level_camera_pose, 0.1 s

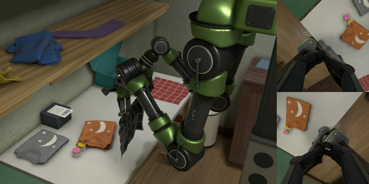R 37 743 1289, 0 100 0, 95 0 30, 0, tips 0 -7 142, 12 8 145, -12 9 145. L -42 743 1133, 0 100 0, -33 0 94, 0, tips 0 4 141, 12 -2 143, -12 -7 145. Base. Camera 1040, 1 49 87, 100 -3 0
R509686572500600500595500530000t500500500i500500500m500500500 L490686533500600500467500594000t500500500i500500500m500500500 B500500500

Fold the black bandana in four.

Rt500514493i500487495m500486494 L490686534500600500467500594000t500487493i500509496m500514494 B501441501
